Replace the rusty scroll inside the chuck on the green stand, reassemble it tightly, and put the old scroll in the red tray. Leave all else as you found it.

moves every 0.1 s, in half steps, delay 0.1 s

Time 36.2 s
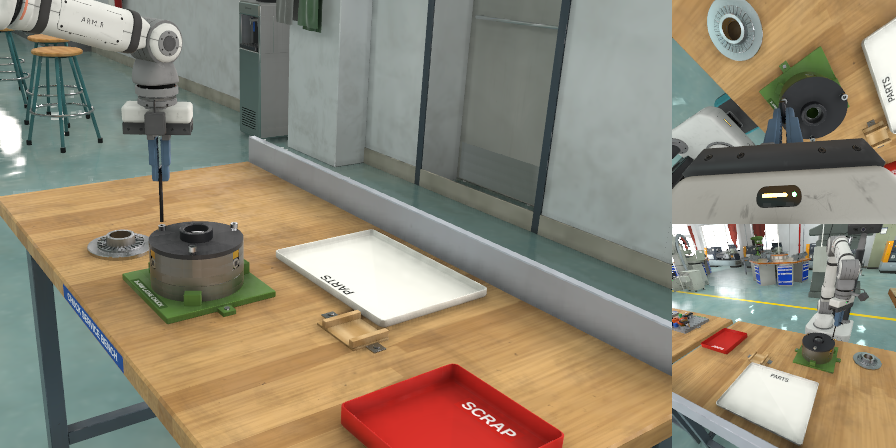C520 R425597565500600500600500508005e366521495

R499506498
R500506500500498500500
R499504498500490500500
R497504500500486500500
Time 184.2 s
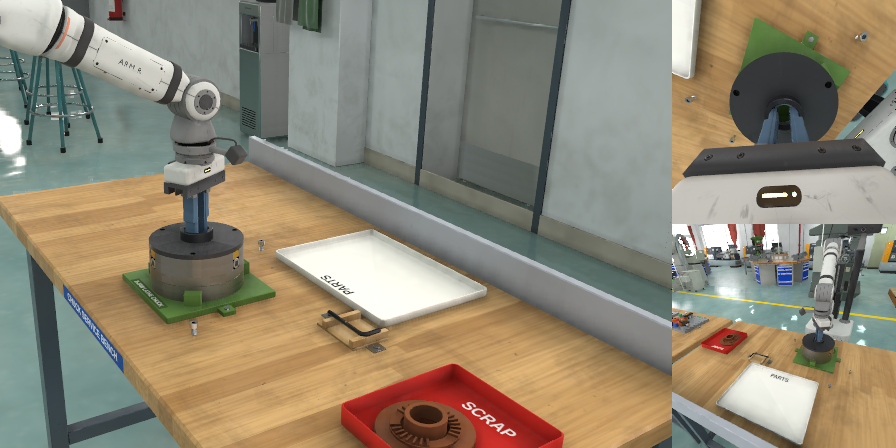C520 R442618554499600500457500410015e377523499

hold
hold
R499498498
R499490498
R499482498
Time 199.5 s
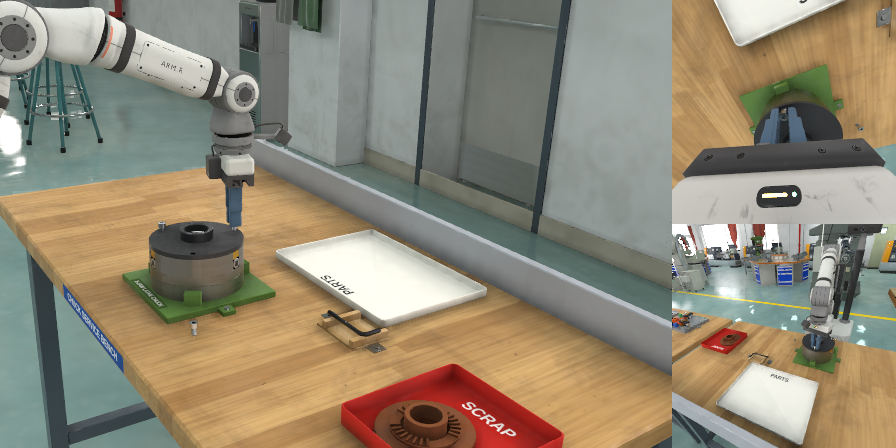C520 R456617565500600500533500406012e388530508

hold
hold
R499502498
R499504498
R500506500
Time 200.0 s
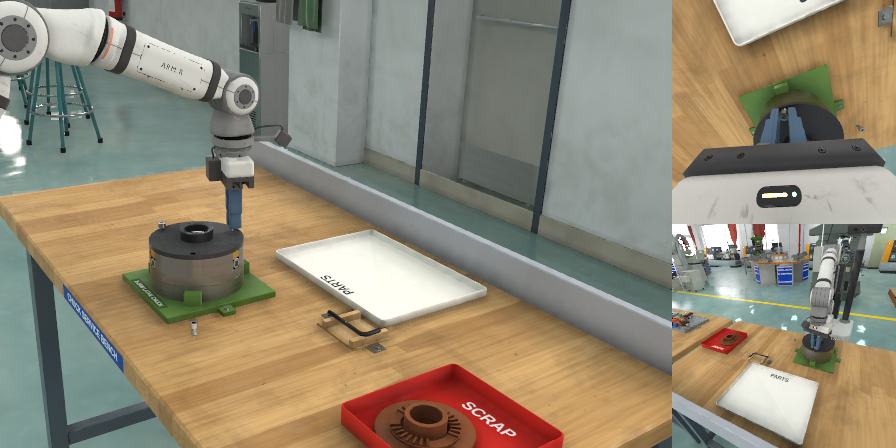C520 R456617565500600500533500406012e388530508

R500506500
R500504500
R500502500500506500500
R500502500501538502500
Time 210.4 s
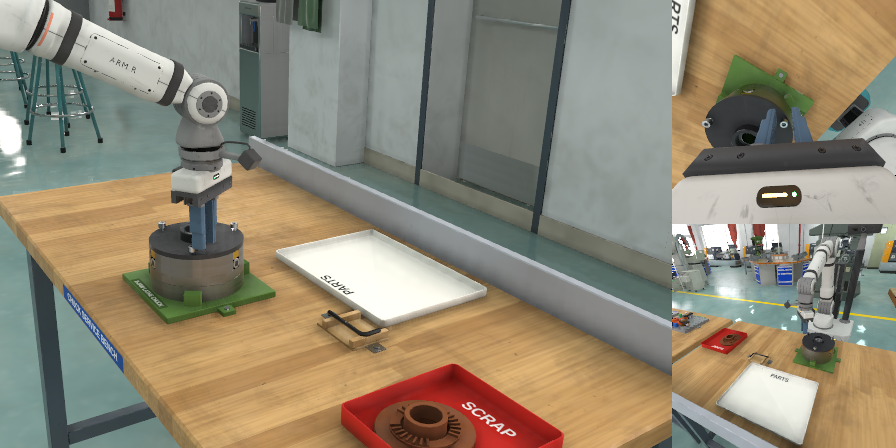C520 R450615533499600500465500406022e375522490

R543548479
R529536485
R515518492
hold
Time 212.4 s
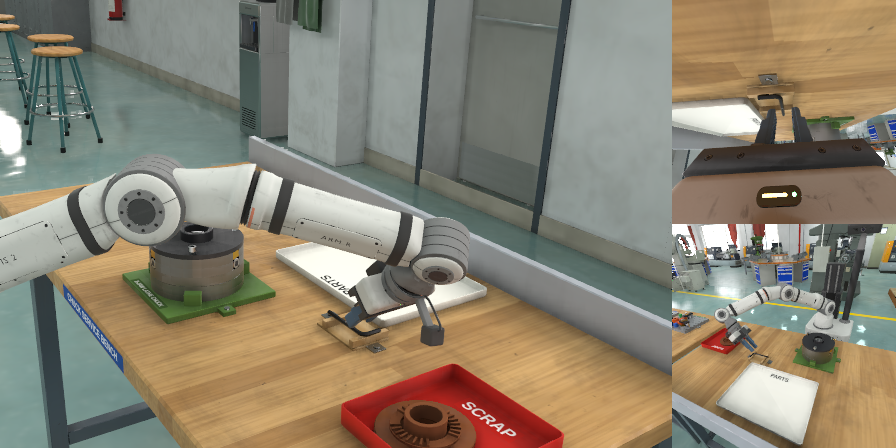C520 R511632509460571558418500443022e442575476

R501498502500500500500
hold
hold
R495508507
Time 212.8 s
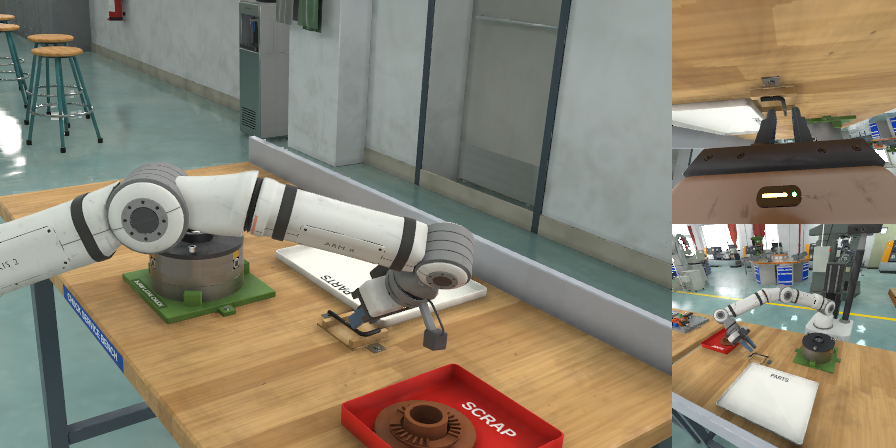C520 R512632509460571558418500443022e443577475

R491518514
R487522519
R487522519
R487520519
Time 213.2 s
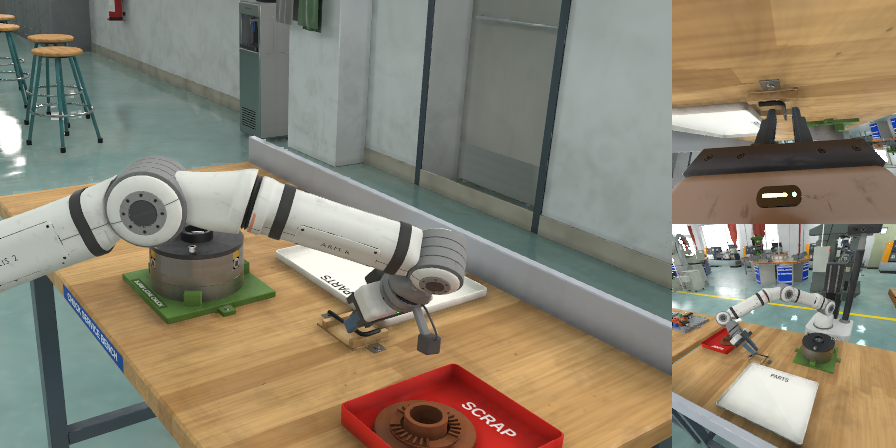C520 R510636512460571558418500443022e442576477

R489518515
R494512508
hold
R500500500
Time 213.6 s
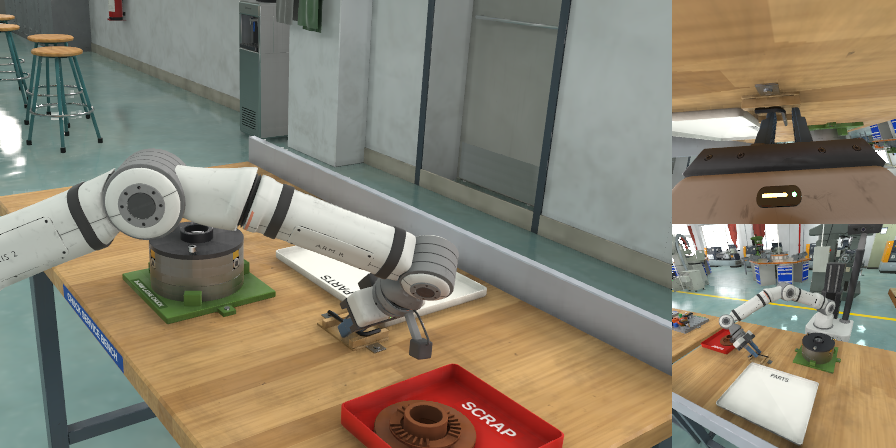C520 R508639515460571558418500443022e441574478

R498498501500500500478
hold
R500500500
hold
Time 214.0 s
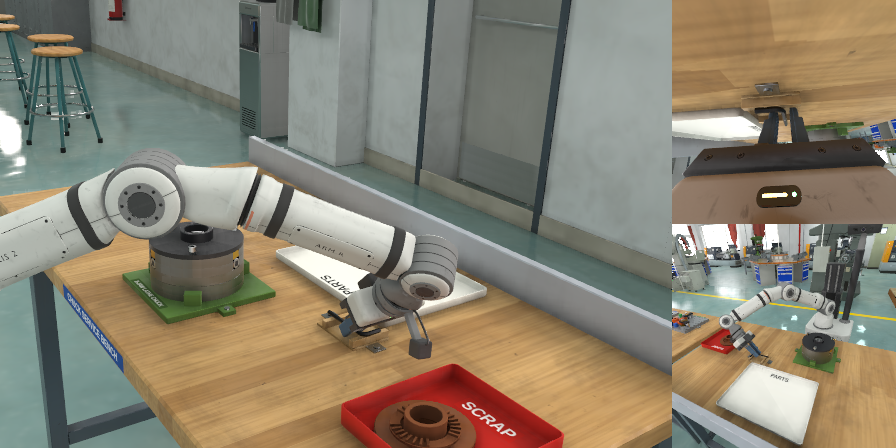C520 R508639515460571558418500443011e441574478

hold
hold
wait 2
R497478500
R493456501496500498500
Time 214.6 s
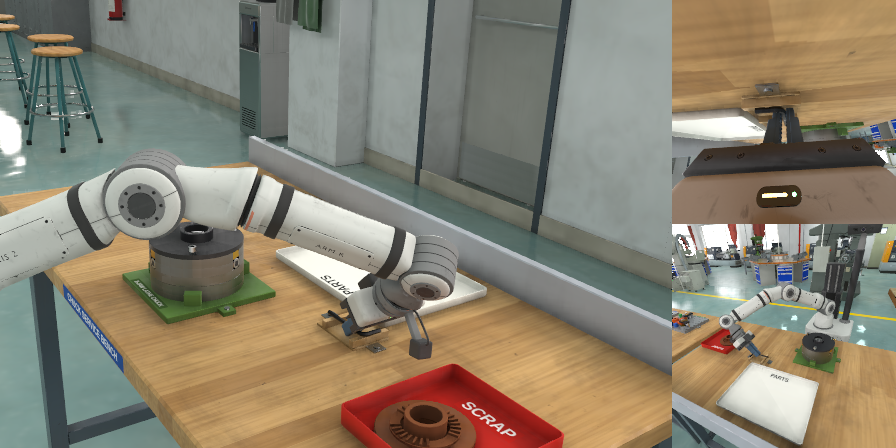C520 R508639515460571558418500443006e441574478

R471438509486496491500
R446434521477494483500
R426432528466492476500
R417434527462492472500
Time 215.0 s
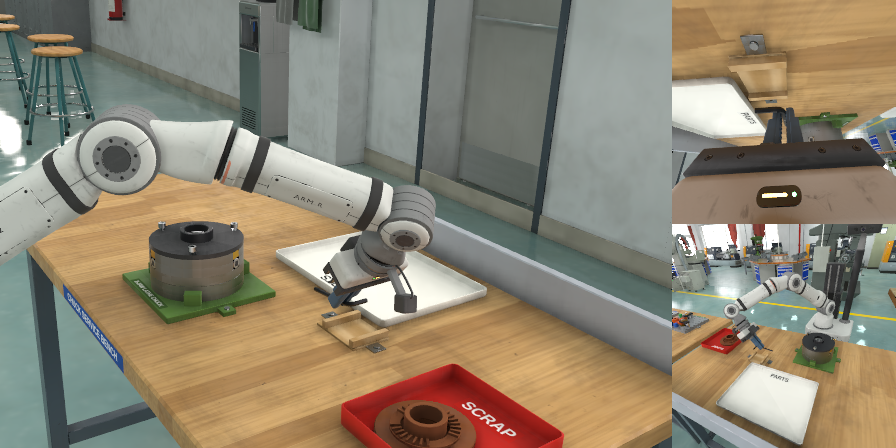C520 R500627517465580549419500441006e433560481

R415436527461492470500
R413434528461492470500
R414432530461492470500
R414434530461492470500
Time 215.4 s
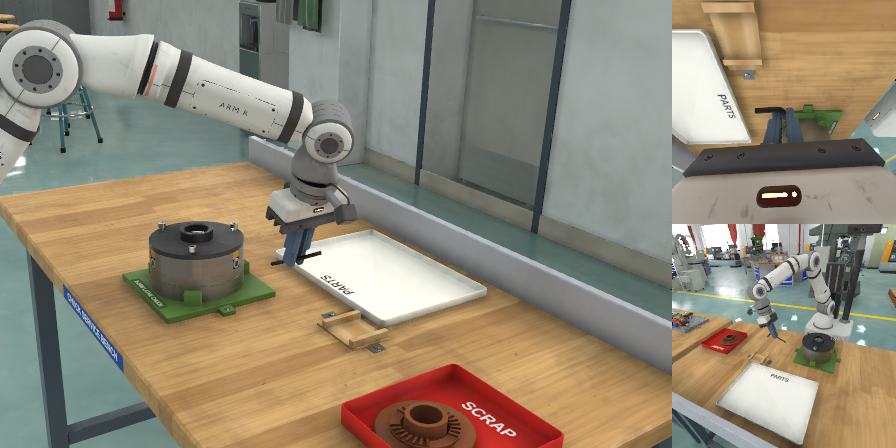C520 R482613523482596522423500436006e408536489

R414438530460490466500
R414444530456490462500
R412456530449490454500
R413470528445488450500
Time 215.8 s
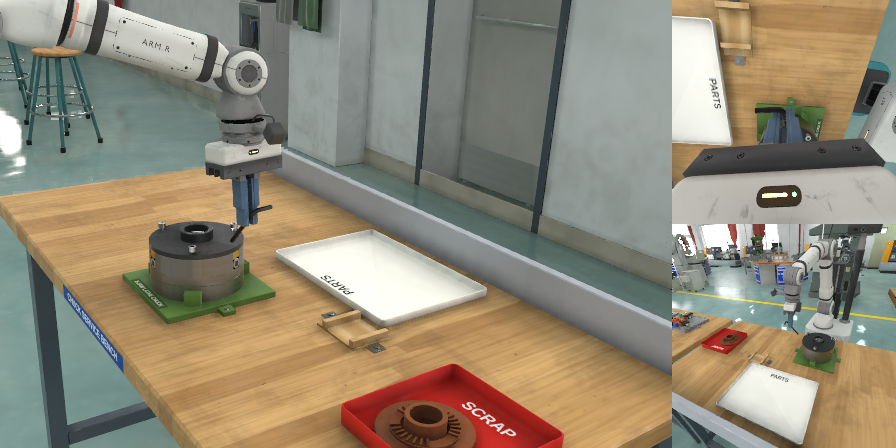C520 R464601529508599491427500431006e382524492

R417480530445486447500
R426488528450488448500
R445496522462490459500
R465502515475494471500
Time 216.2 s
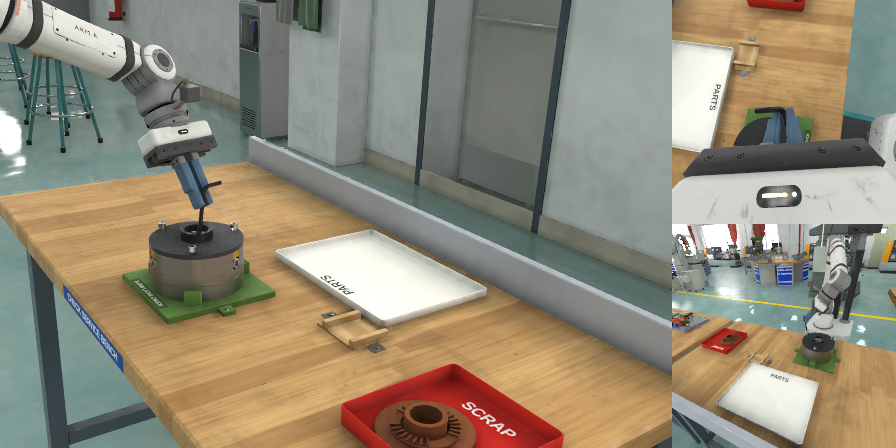C520 R447598535545579460434499425006e364520491

R484504506487498485500
hold
R500500500500500500500
hold
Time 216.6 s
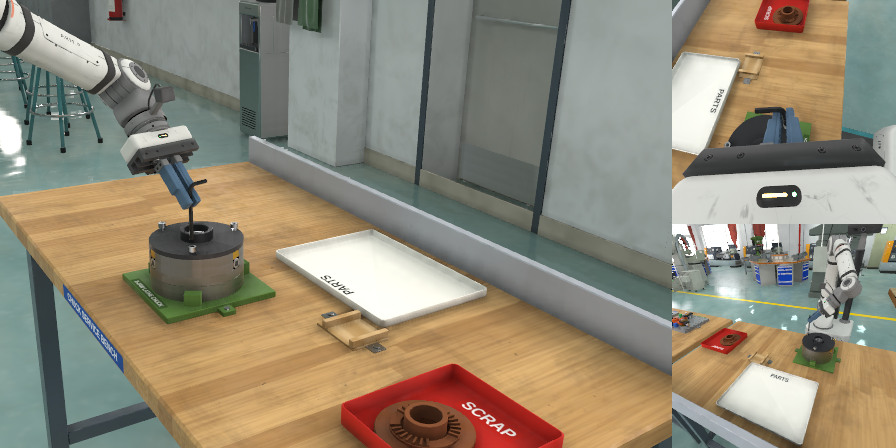C520 R444598536554571454436499424006e363520493

R500500500
R500508500
R498516501
R498514501
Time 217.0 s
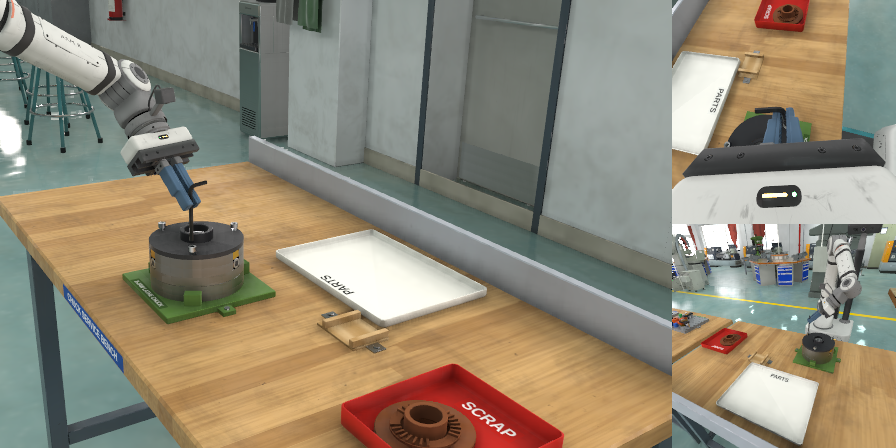C520 R444599536554571454436499423006e363520493

R500508500501500502500
R499504498
R499504498
R500504500
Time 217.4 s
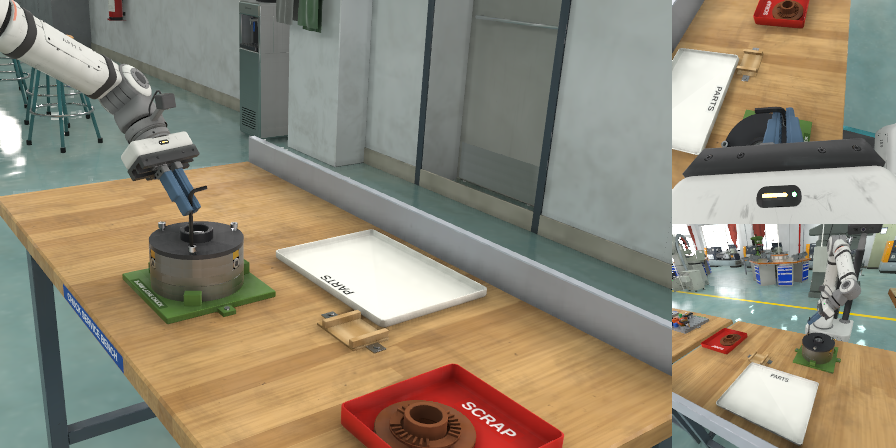C520 R443601536553572455436499423006e363520494

R500504500
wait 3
R502502499
hold
R503502497
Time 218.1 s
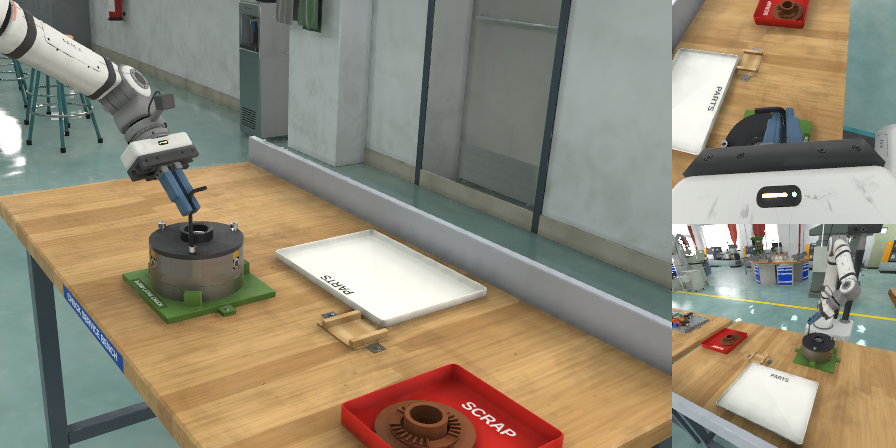C520 R443601536553572455436499423006e363520494

R505502496
hold
R503502497
hold
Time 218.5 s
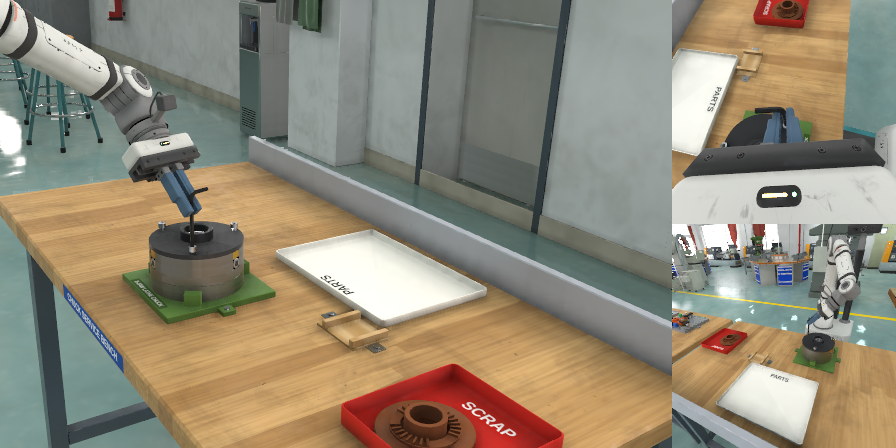C520 R444602536553572455436499423006e363520494

R502500499499492498500
R500502500499488498500
R500504500499500498500
R500504500498516501500
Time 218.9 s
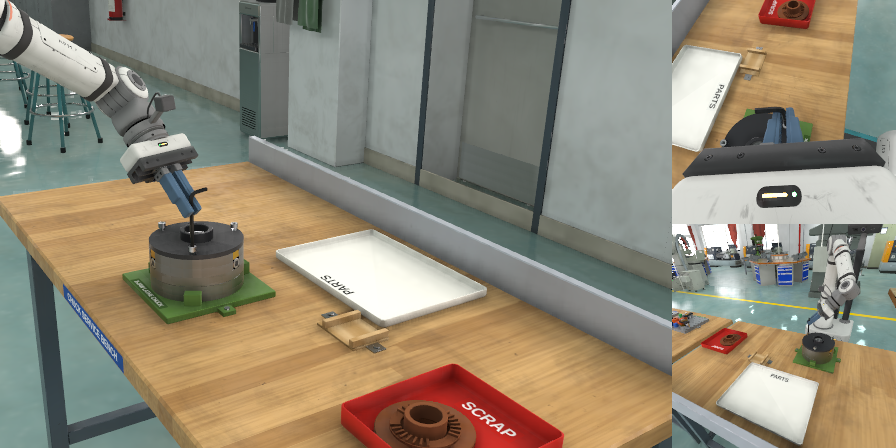C520 R444602536556571458439500420006e362520492

R500502500498516501500
hold
hold
R499500498500516500500
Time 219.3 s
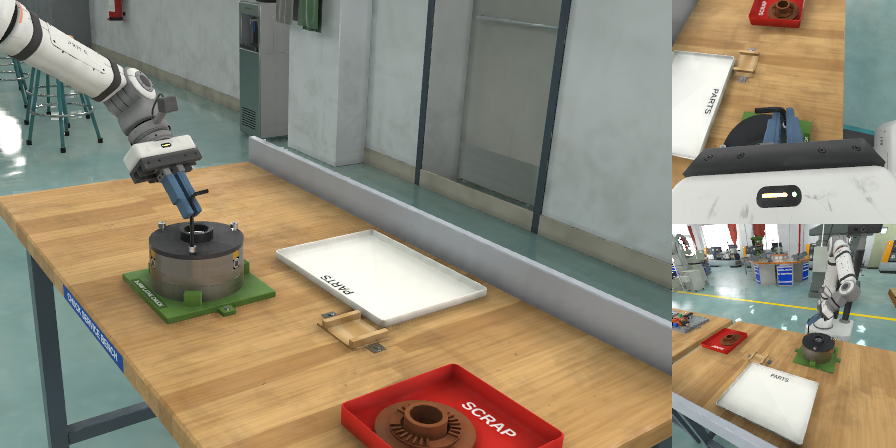C520 R444602536551571453433499426006e365520495

R499502498500532500500
R498502501500538500500
R497502500500536500526
R499502498500522500500
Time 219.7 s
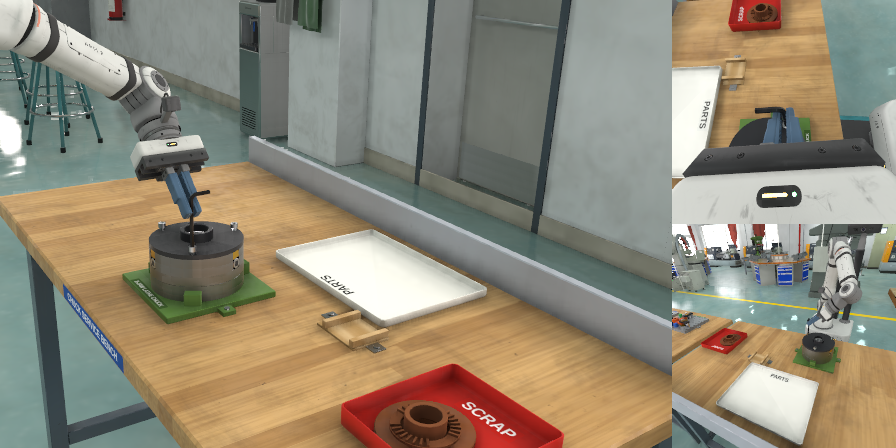C520 R444602535540571443419499442006e368522500

R500502500
hold
hold
hold
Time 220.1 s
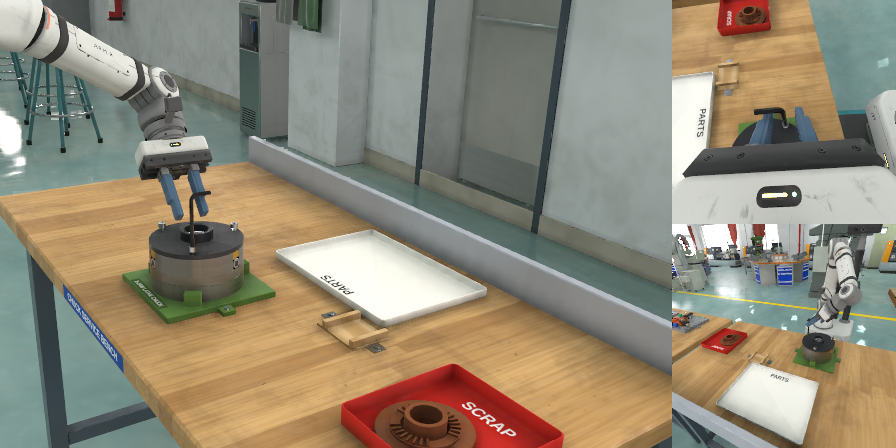C520 R444603535537571440415499447032e371523503

R497500503
R489498518
R479492534503496500514
R478472538512474508500
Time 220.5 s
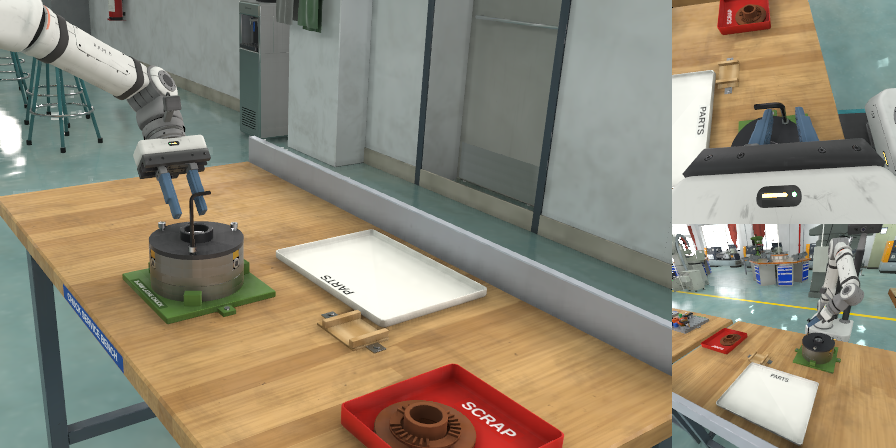C520 R442602538537571440415499447032e371523503

R483452529520446517500
R492446512527426527500
R503454503526414536500
R513470497520414538500
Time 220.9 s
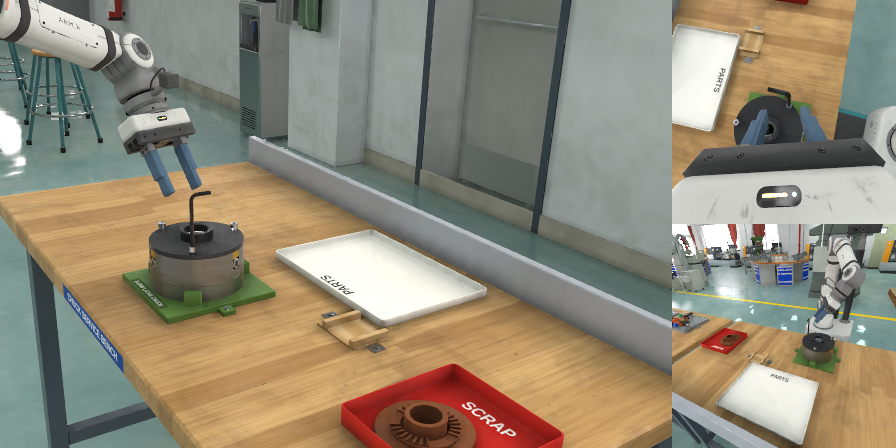C520 R439594543543584469444498417046e362519492

R515486492514416538500
R516496491509416540500
R517498486501414544500
R517500483496414544500
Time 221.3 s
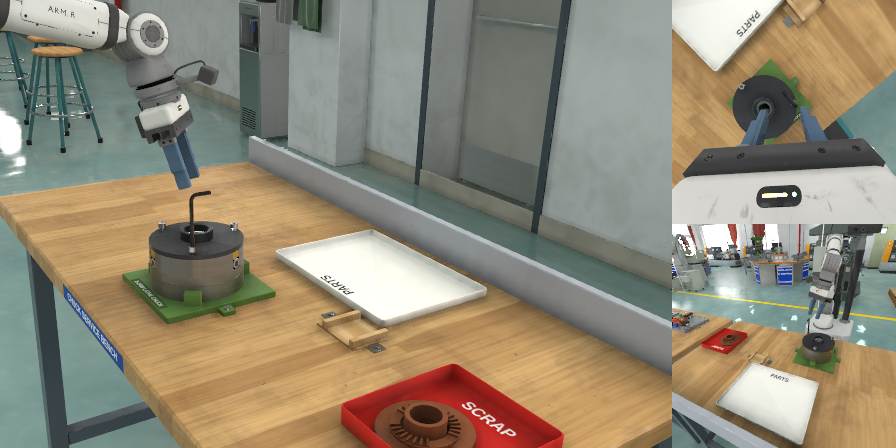C520 R442590541526597500502500400046e357518482

R515514484490422538500
R511526482488436529500
R505538490493462517500
R502542496
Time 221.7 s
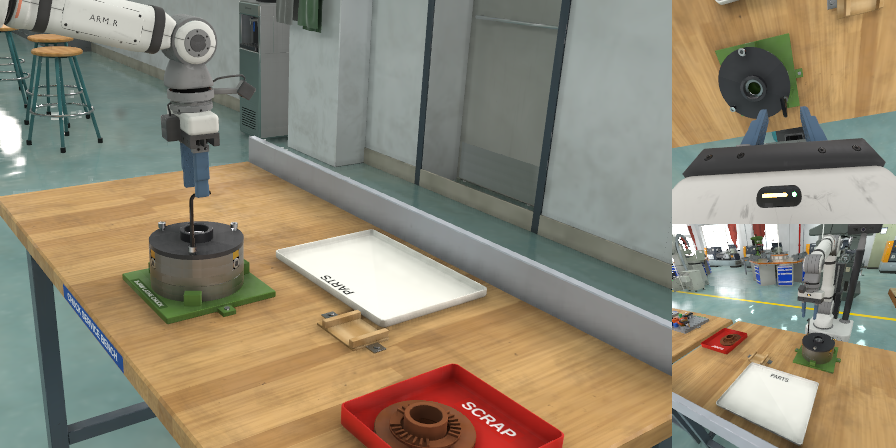C520 R445594538500600501550500414046e367519487

R499528498498498501500
hold
hold
hold
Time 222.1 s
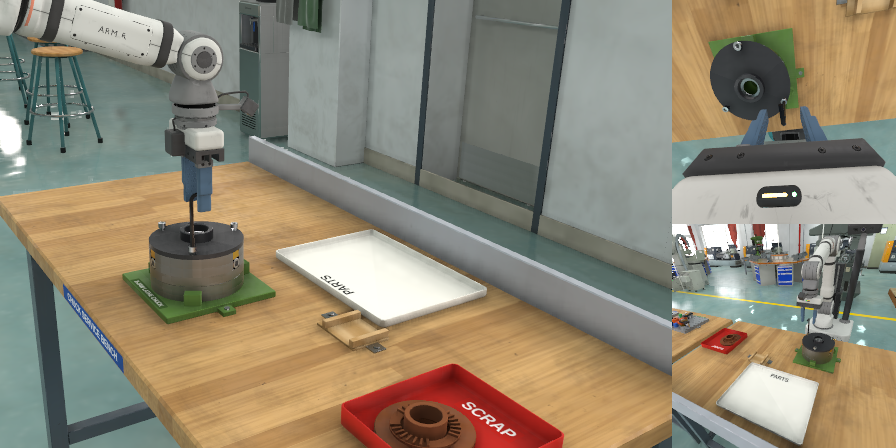C520 R445599538499600500553501415046e369520489

R528500486500500500520
R554502474
R555502468500496500500
R535500470500490500500
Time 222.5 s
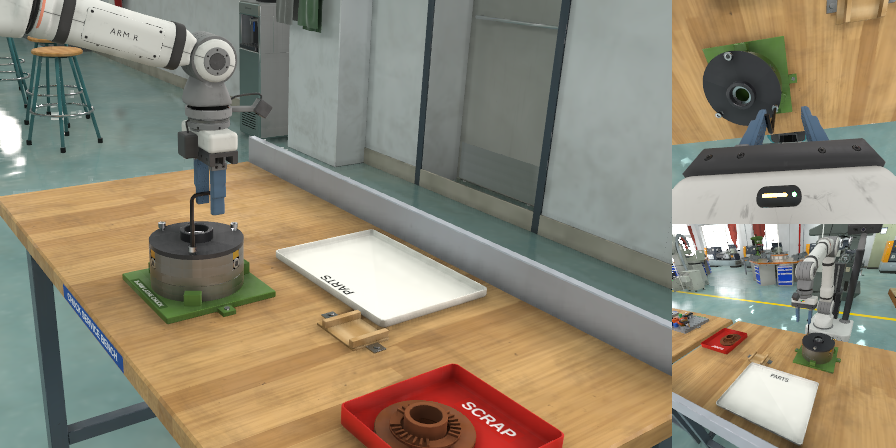C520 R452599534499600500553501415053e373521489

R513498460500484497500
R498500449499482498500
R475500450500480500500
R458500465500480500500
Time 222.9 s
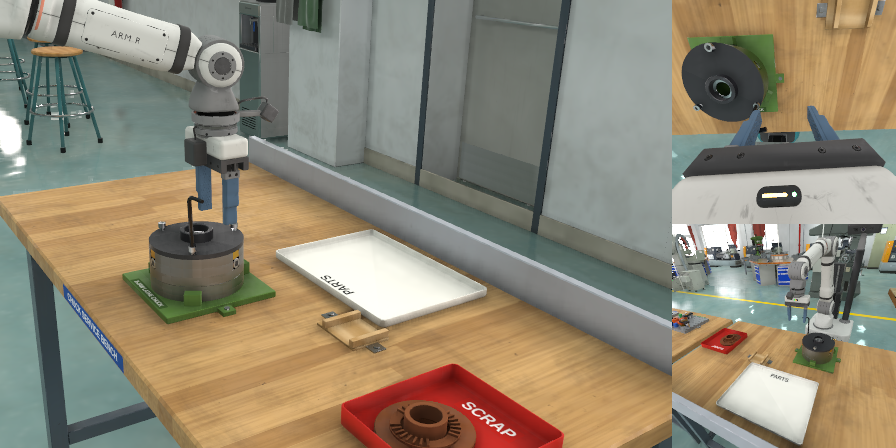C520 R454599526499600500562500422066e373521487

R448500489500480500500
R449498515500480500500
R466500543500482500500
R488500559500482500500
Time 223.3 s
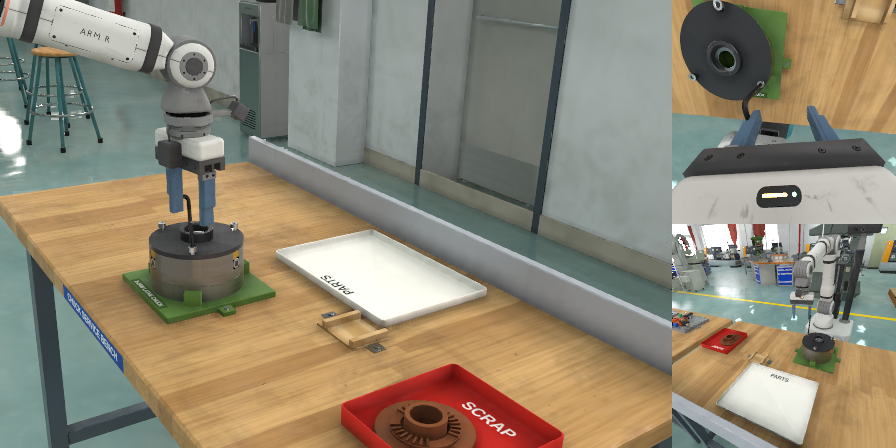C520 R444599525500600500573501432066e365519484

R516500563500480500500
R539500556500480500500
R554502538500480500500
R560502514500482500500
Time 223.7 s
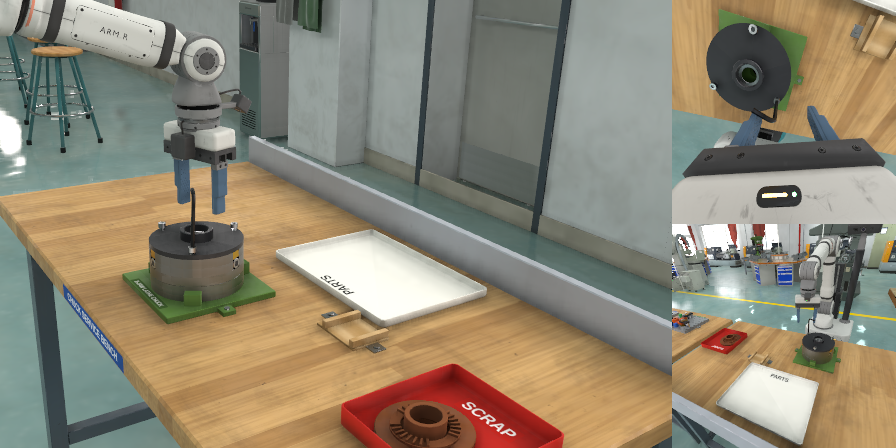C520 R449599537500600500582500443066e370520488

R552500484500482500500
R535500461500480500500
R509500447500480500500
R487500445500480500500
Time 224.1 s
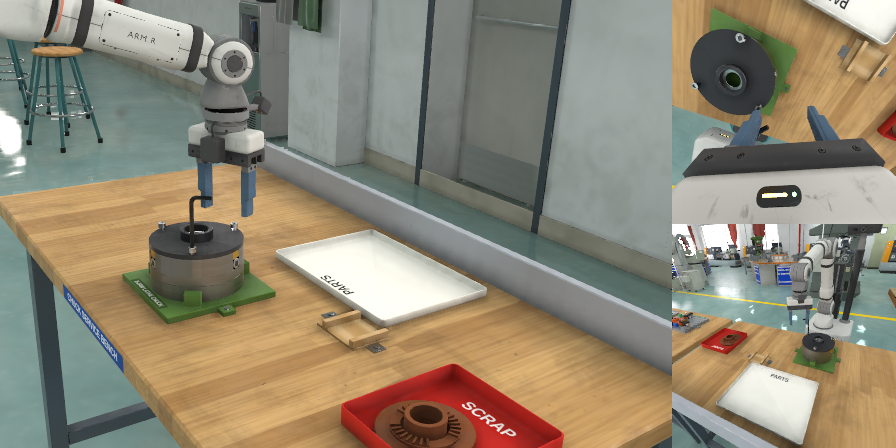C520 R458599533499600500589501455066e378522491

R464500459500482500500
R452498478500482500500
R450498509500480500500
R457500535500480500500
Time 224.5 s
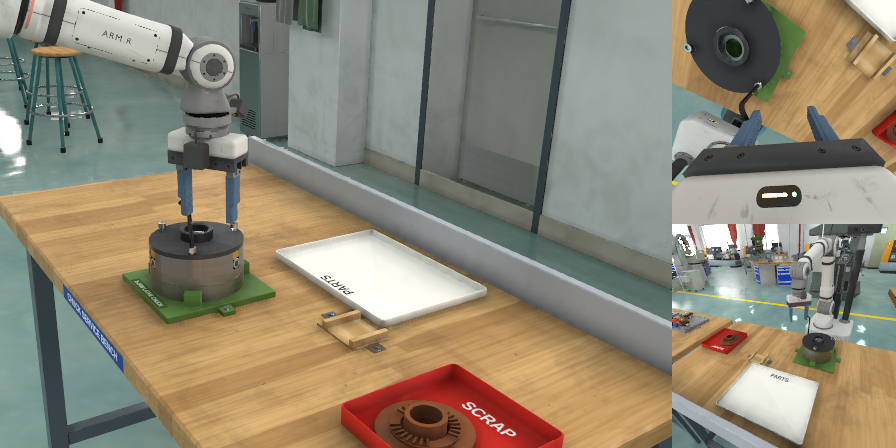C520 R451599526499600500594501467066e371520486

R476500558500480500500
R497500566500480500500
R523500562500480500500
R541502549500482500500
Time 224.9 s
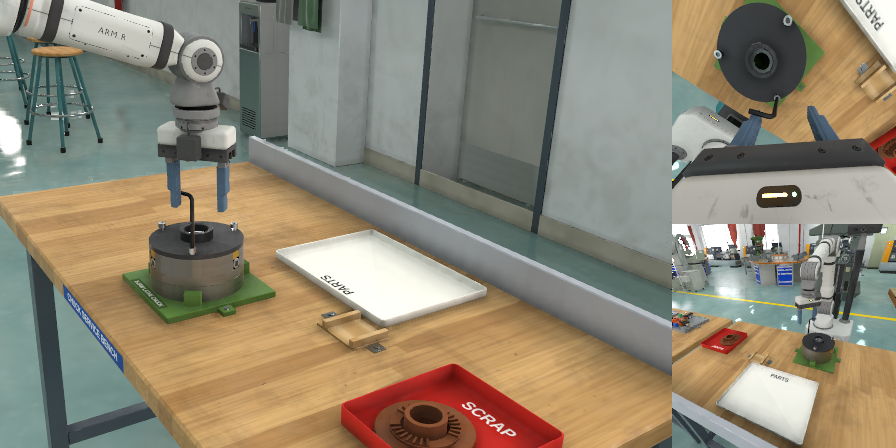C520 R447599538500600500598500482066e369520488

R554500522500482500500
R554500495500482500500
R540500467503480500500
R522500449502480499500
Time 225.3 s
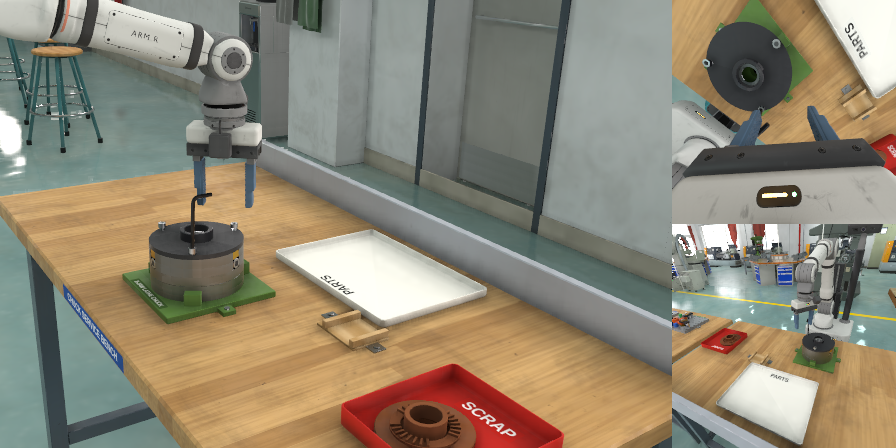C520 R457599541499600500600501495066e379523494

R497500444500480500500
R473500451500482500500
R456500474500482500500
R446498499499480498500
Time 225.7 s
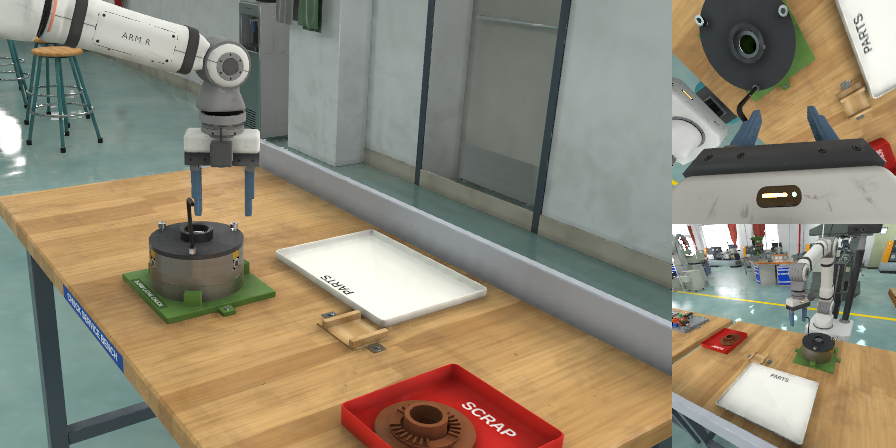C520 R455600531499600501600501509066e376522489

R448500529499480498500
R460500551500480500500
R483500565501480502500
R505500567500480503500
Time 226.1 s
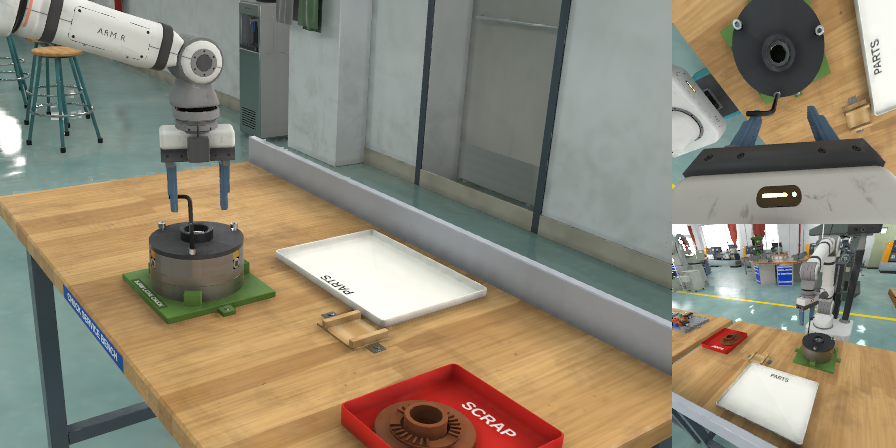C520 R446599537500600500597500524066e369520488

R529502552500482500500
R545502530500482500500
R551500501500480500500
R548500476500480500500
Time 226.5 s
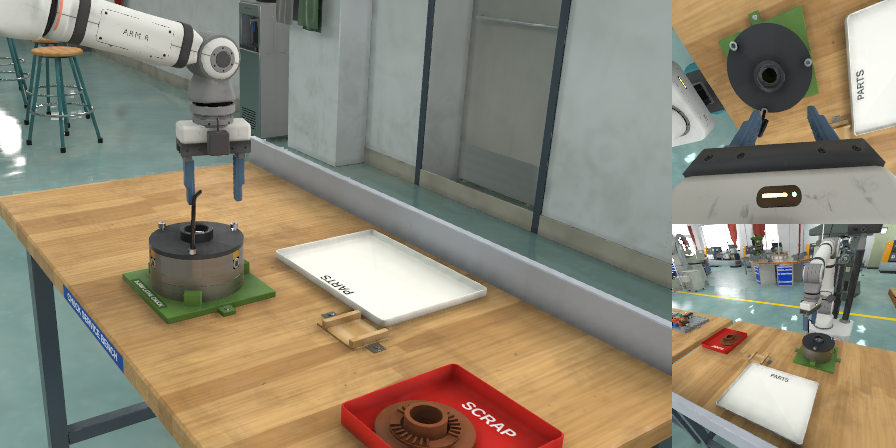C520 R452600547499600500593501537066e376522494

R530500455502482499500
R511500445502482499500
R482498449500480500500
R461500465500480500500
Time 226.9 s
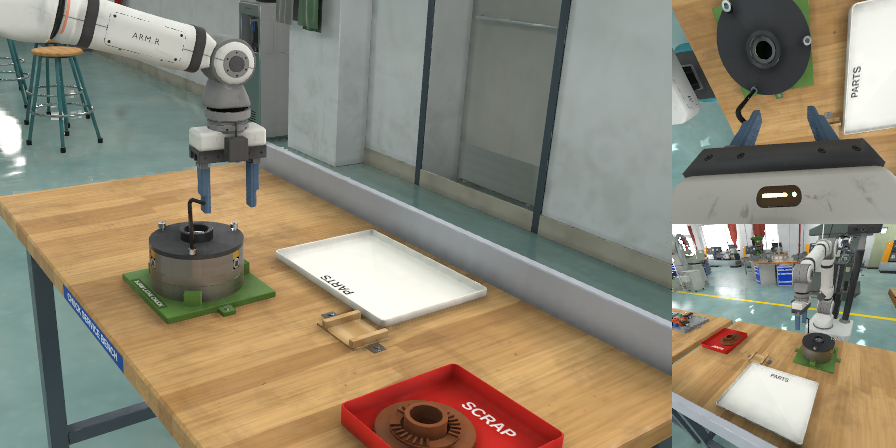C520 R457600538500600501587500550066e379523493

R445500492500480500500
R439498516500480500500
R448498543498480501500
R464500559500482500500
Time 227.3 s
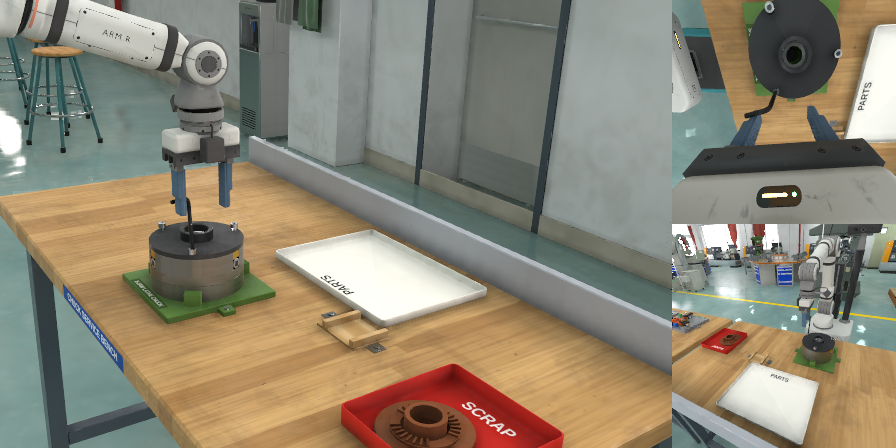C520 R446600537500600501579500562066e371520489

R486502557500484500500
R499500538500494500500
R498500489500530500500
R489500445500564500460
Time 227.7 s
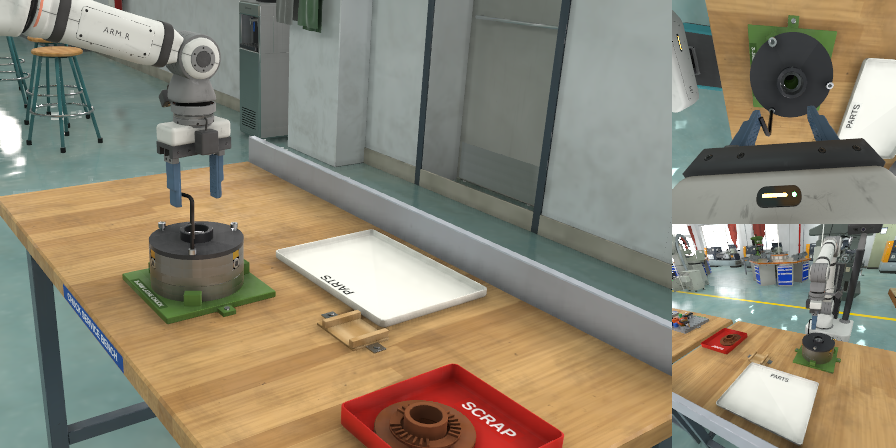C520 R444600547500600500574500567066e371521492

R488498447500554500460
R494498478500524500460
R500502500500504500460
R501500502500500500460
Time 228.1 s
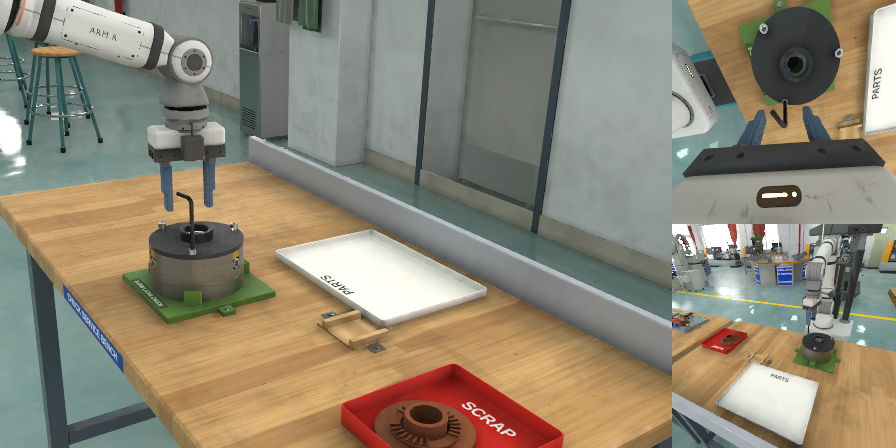C520 R442600539500600500591500541048e367520488

R500498500500498500460
R500500500500498500465
R500500500500500500500
hold
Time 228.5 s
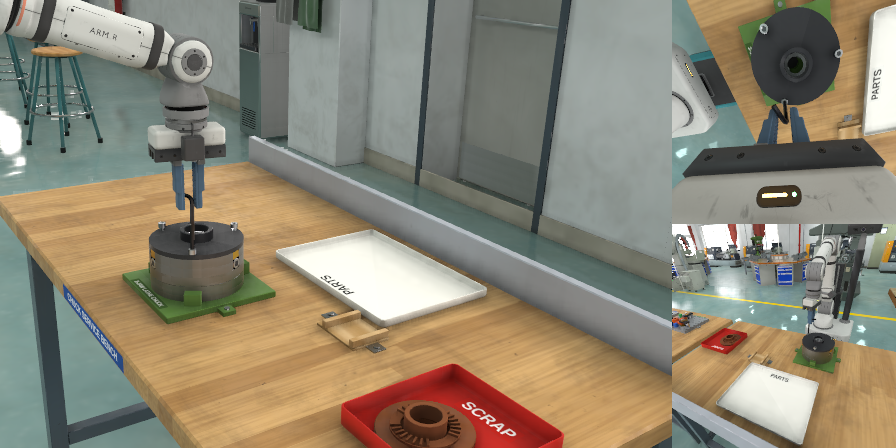C520 R442600539500600500591500542013e367520488

hold
hold
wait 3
R503500500500536500500
R506500500500572500500
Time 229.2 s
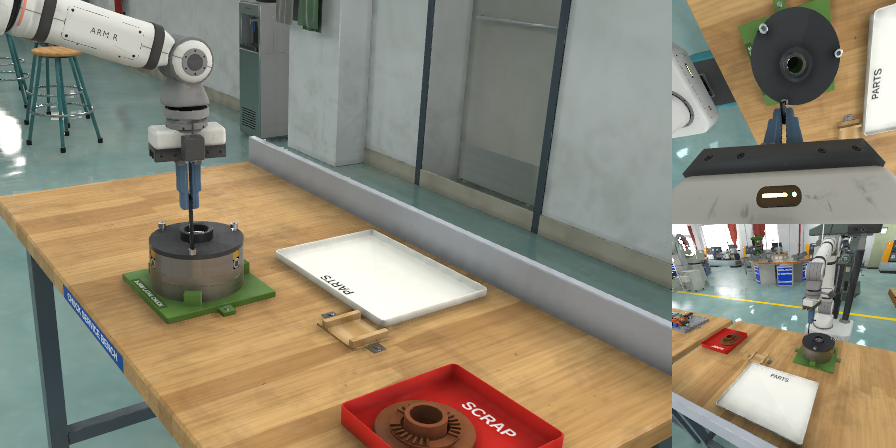C520 R442600539500600500591500542005e367520488

R508500501500588500500
R507500499500590500500
R507500499500590500500
R506500498500584500500
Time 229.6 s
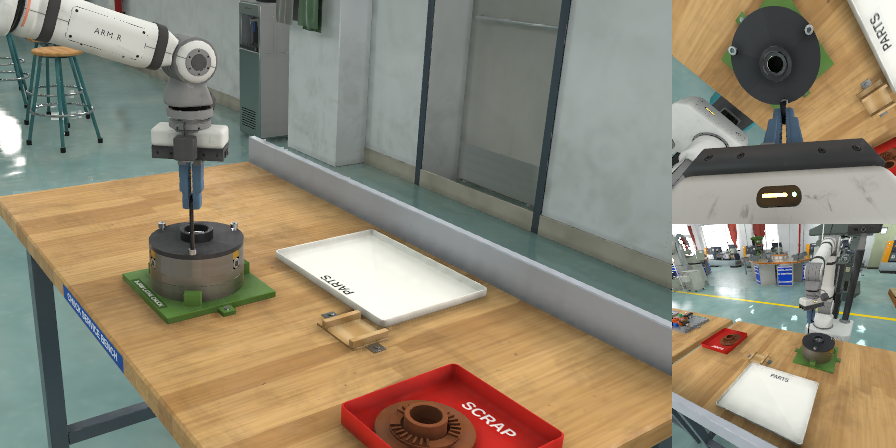C520 R443600539499600500599501486005e368520488

R504500499498556501500
R502500499498524501500
hold
hold
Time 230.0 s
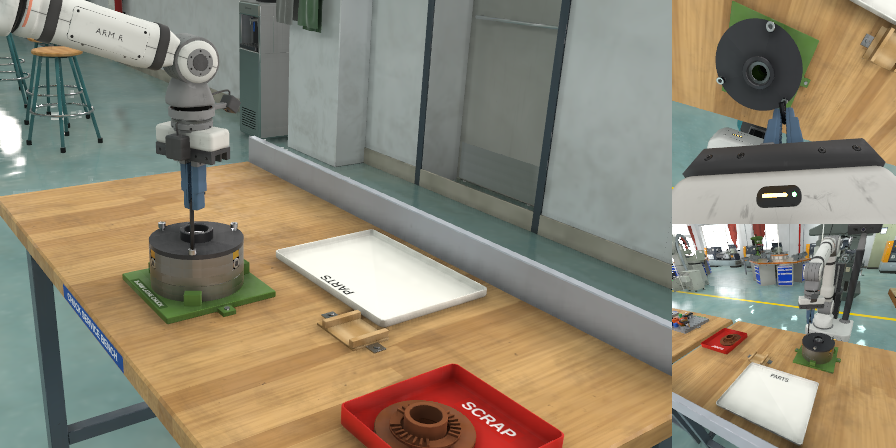C520 R444600538500600500586500449006e369520489

R501500502498490501500
R500498503497480503500
R500488503497482503500
R501476504
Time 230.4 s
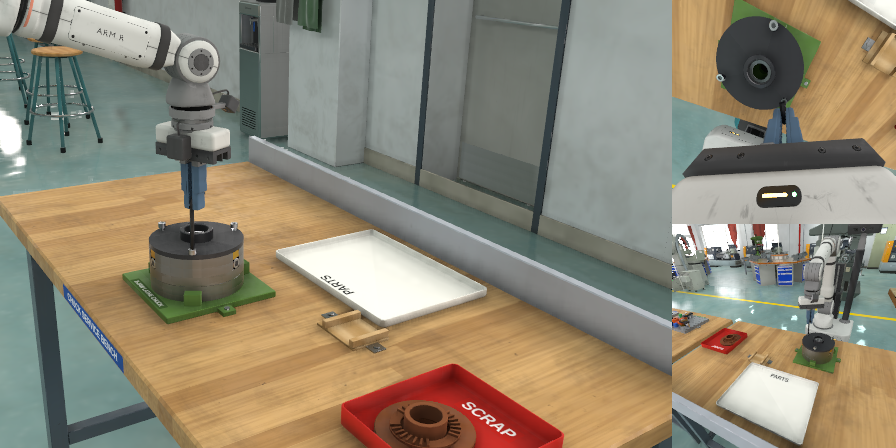C520 R444600539499600499589500455005e369520489

R509472519502504499500
R521478543502510499500
R537490569500516500500
R545498588498520501500
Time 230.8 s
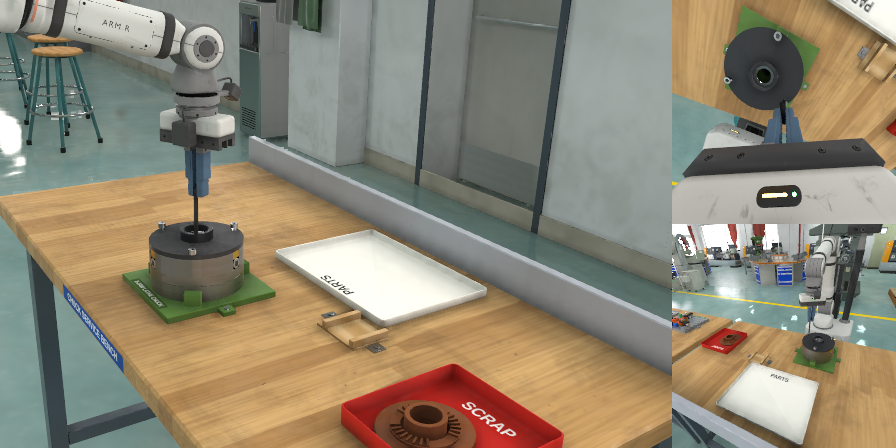C520 R446595543499600499589500455005e372521491

R548502591500520500500
R543502582500518500500
R530504562500514500500
R521508543500510500500
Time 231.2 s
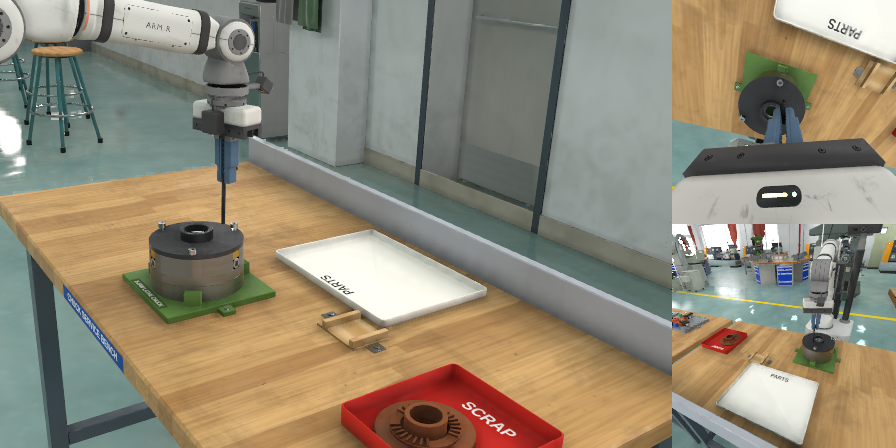C520 R455595561498600498582500443005e384527504

R510506521
R502502506502502499500
hold
hold
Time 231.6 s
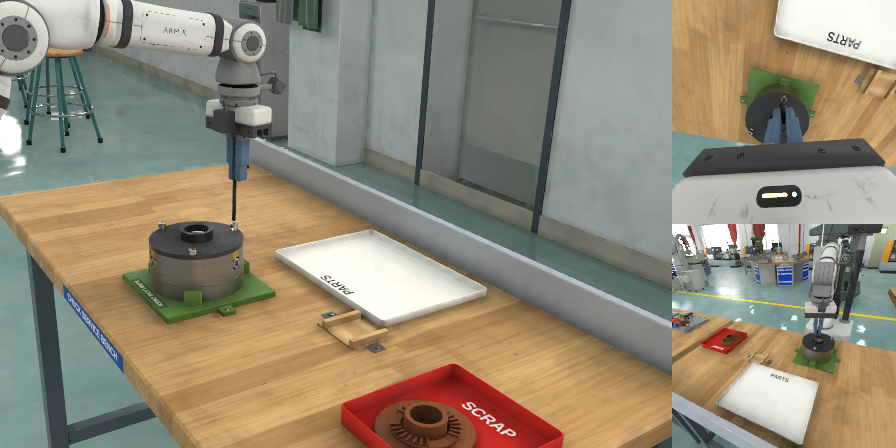C520 R458596567498600498580500439005e388530508

R502502499
R499504498
R499506498
R500504500500496500500
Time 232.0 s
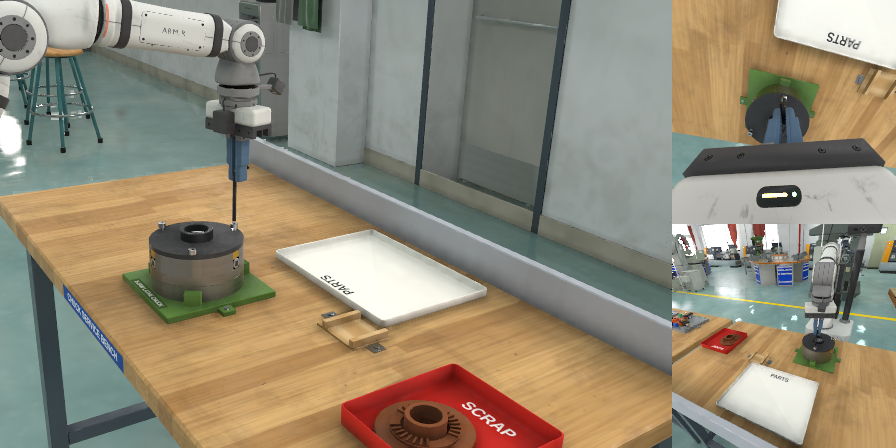C520 R458597567498600498579500439005e388530508

R498504501500476500500
R497504503500468500500
R500502500500514500500
R506502498500560500500
